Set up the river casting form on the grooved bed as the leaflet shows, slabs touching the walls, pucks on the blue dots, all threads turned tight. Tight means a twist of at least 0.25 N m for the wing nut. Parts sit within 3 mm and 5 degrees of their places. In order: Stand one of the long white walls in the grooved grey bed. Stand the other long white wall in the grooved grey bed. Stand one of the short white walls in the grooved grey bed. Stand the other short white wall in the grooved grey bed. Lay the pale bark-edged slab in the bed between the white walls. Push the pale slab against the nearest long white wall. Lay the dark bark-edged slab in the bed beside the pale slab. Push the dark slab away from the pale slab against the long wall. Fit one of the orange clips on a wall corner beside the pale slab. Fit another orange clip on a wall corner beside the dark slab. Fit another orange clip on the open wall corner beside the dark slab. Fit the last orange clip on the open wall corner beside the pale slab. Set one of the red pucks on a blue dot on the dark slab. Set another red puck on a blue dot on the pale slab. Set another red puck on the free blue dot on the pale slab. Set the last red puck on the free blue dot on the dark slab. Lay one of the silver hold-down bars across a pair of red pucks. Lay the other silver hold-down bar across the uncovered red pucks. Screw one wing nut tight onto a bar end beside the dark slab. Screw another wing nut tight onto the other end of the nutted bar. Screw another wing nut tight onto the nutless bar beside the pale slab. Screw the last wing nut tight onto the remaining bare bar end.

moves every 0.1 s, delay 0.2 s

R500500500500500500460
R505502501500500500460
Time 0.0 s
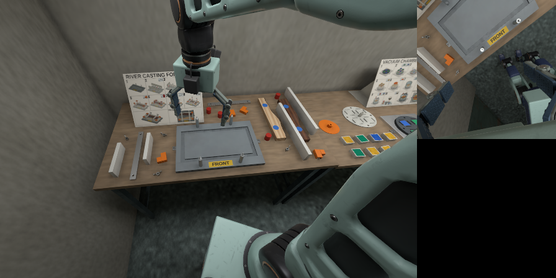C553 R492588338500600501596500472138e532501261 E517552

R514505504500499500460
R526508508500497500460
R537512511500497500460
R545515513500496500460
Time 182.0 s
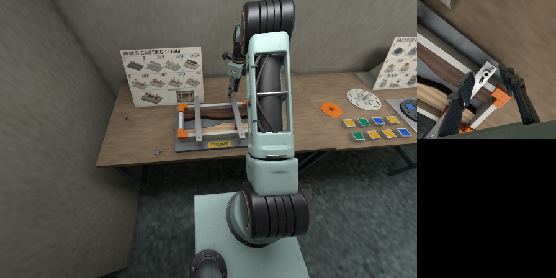C558 R532647416500600500532500595054e530538338 E495558

R500500500500441500500
R499500500501441500500
R500500500500443501500
R501500500500451500500
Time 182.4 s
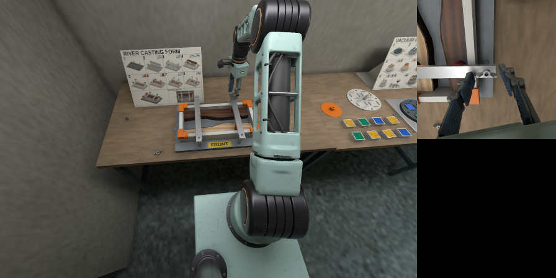C558 R532647417500600500447500585054e536538337 E495558

R500500500500463500500
R499500499500479500500
hold
R500500500
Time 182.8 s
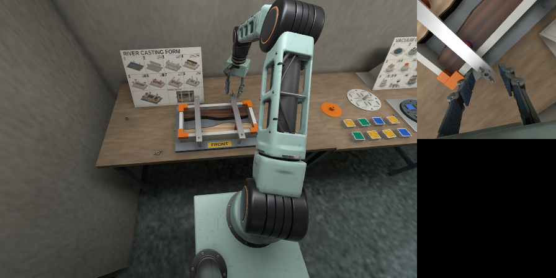C558 R532647416500600500406500534054e541539337 E495558

hold
R500500500500500500460
R500500500500500500460
R500500500500500500460
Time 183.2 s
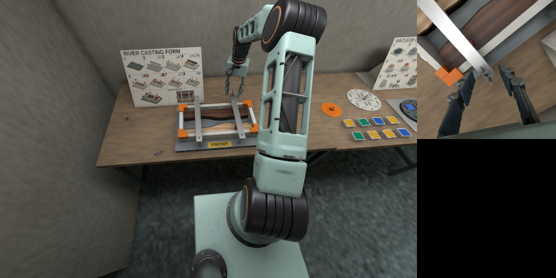C558 R532647416500600500405500532054e541539337 E495558

R500500500500501500460
R500500500500500500467
hold
hold
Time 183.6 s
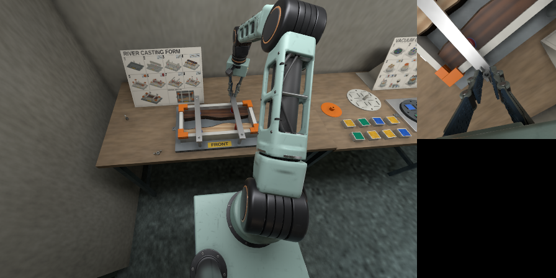C558 R532647416500600500405500532015e541539337 E495558

hold
R500500500500503500500
R500500500500515500500
R500500500500530500500
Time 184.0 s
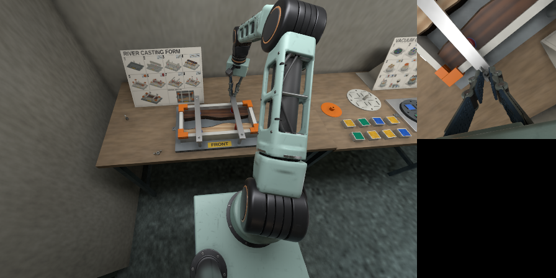C558 R532647416500600500406500533014e540539337 E495558

R500500500500544500500
R500500500500553500500
R500500500500557500500
R500500500500559500500e482499500
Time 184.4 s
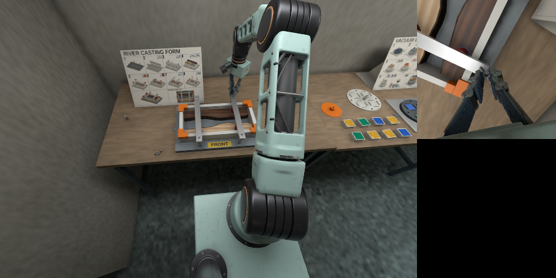C558 R532647416500600500442500581014e536538337 E495558

R500500500500559500500
R500500500500560500500
R500500500500558500500
R500500500499558500500
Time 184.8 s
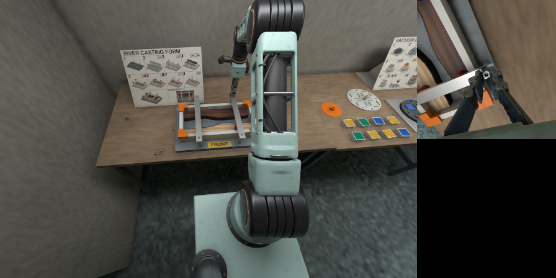C558 R532647416499600501515499599014e531538337 E495558

R500500500499558500500
R500500500500559500500
R500500500500558500500
R500500500499558500500e482505501
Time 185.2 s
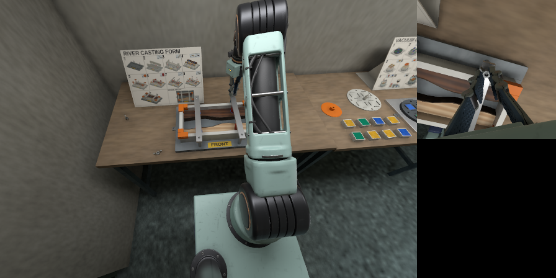C558 R532647416499600501591500541014e523539337 E495558

R500500500499559500500
R500500499499559500500
R500500499500559500500
R500500499500559499500
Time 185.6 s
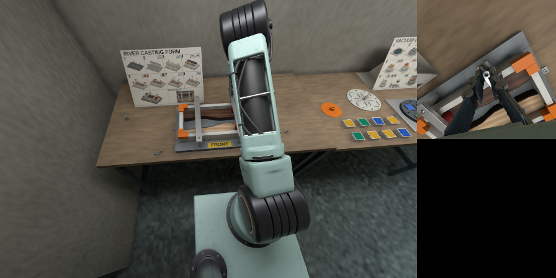C558 R532647416499600500594501466014e518541338 E495558

R500500500499559500500
R500500500499558500500
R500500500499558500500
R500500500500559499500e483510500
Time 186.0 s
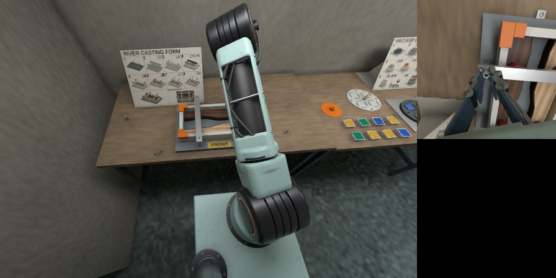C558 R532647416499600500524501403014e510544338 E495558

R500500500500559499500
R500500500499559500500
R500500500499558500500
R500500500500559499500
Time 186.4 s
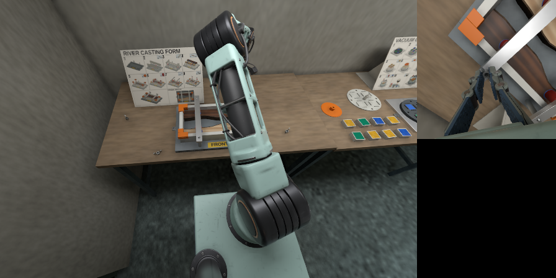C558 R532647416499600500440500420014e505547338 E495558

R500500500500559499500
R500500500500557500500e488512502
R500500500500549500500
R500500500499538500500
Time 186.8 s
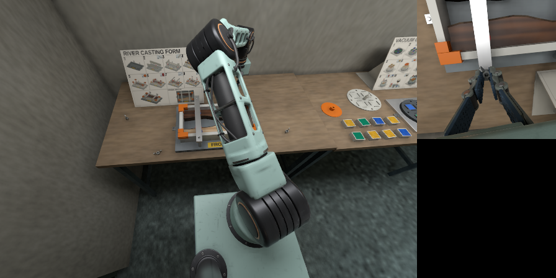C558 R532647416499600500401499485014e501550338 E495558

R500500500499521500500
hold
hold
hold
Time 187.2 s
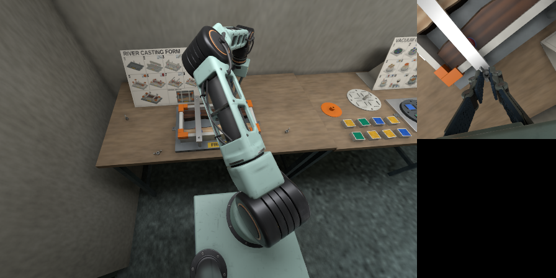C558 R531647416499600500405499531014e498554339 E495558

R500500500500500500540
hold
hold
hold
hold
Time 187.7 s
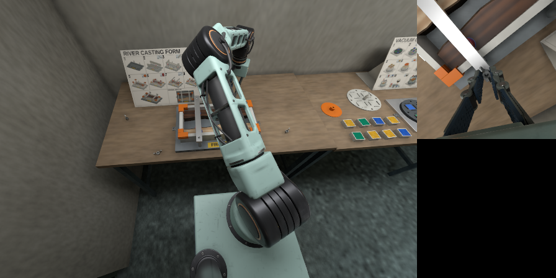C558 R531647416499600500405499531028e498553339 E495558

hold
hold
hold
R500500500500492500500
R500500500500478500500
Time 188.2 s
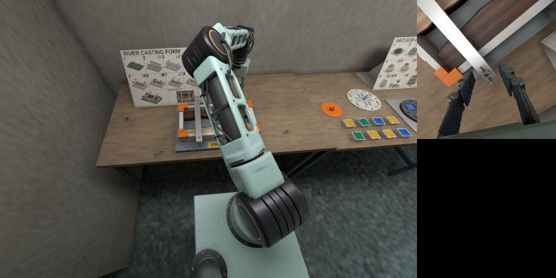C558 R531647416499600500405499531054e498554339 E495558

R501500500500463500500
R500500500501451500500
R500500500501444500500
R500499500500441500500e508492499
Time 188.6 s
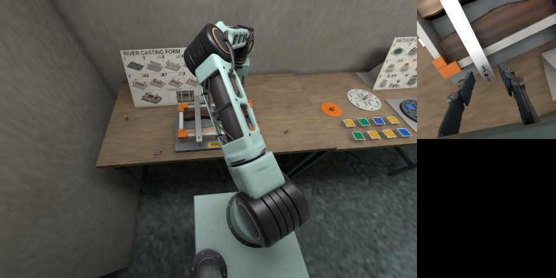C558 R532647416499600500400499500054e500552339 E495558

R500500500500440500500
R499500500500441500500
R500500500500442500500
R500500500500442500500
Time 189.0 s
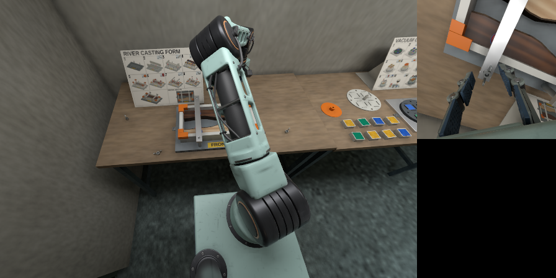C558 R532648416499600500444500417054e505547338 E495558

R500500500500441500500
R500500500500442500500
R500499500500441500500e512494499
R500500500500441500500
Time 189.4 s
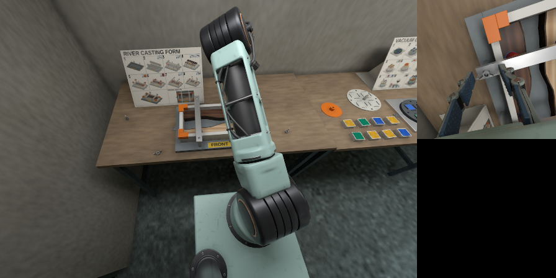C558 R532647416500600500528500404054e511543338 E495558

R499500500500442501500
R500500500500442501500
R501500500500440500500
R500500500500441500500
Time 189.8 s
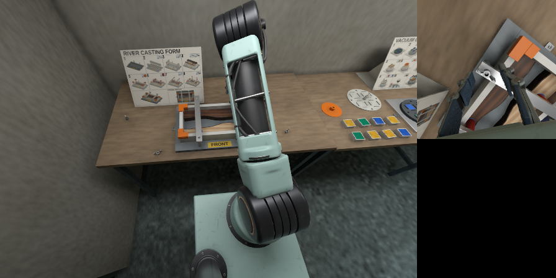C558 R532647416499600500592501461054e517541338 E495558

R500500500500441500500e512497500
R500500500500442500500
R499500500500441500500
R500500500500442500500
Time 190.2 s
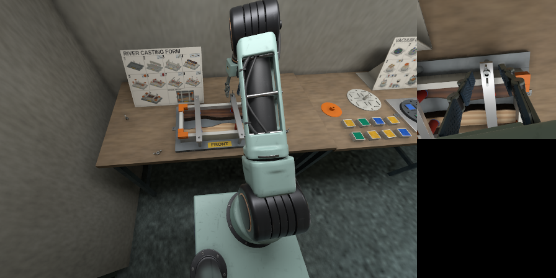C558 R532647416500600500588500547054e523539338 E495558

R501500500500442500500
R500500500500442501500
R500500500500441501500
R500500500500442500500
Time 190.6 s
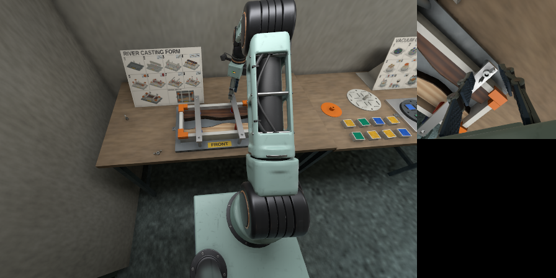C558 R532647416500600500520500598054e531538338 E495558

R500500500501442500500e512500499
R500500500501441500500
R500500499500446500500
R500500500500456500500
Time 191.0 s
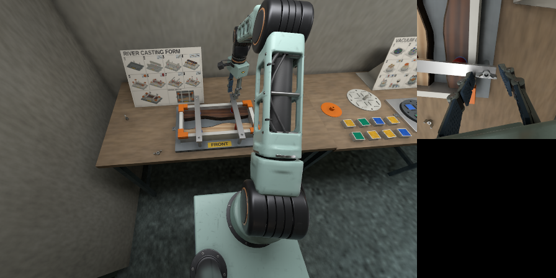C558 R532647417500600501437499578054e537538337 E495558

R500500501500471500500
R500500500500487500500
hold
hold
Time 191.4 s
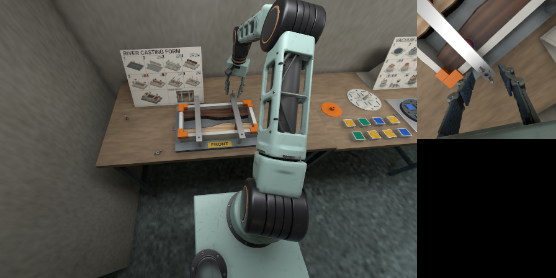C558 R532647417500600501405500532054e540539337 E495558

hold
R500500500500500500460
R500500500500500500460
R500500500500500500460
R500500500500500500460
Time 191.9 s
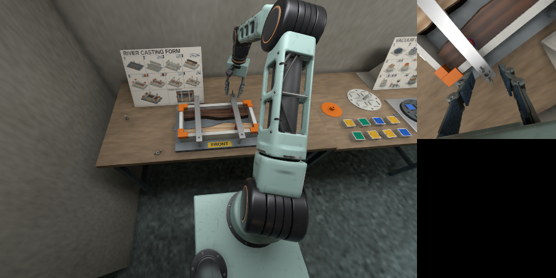C558 R532647416500600501405500531049e540539337 E495558

R500500500500500500469
hold
hold
hold
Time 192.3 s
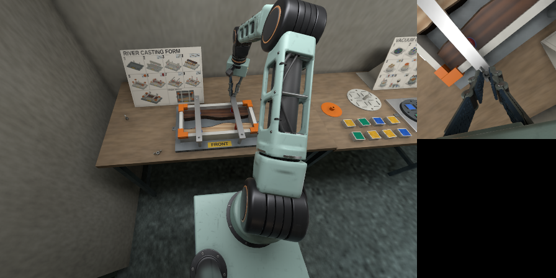C558 R532647416500600501405500531015e540539337 E495558

R500500500500508500500
R500500500500522500500
R500500500500538500500
R500500500500550500500
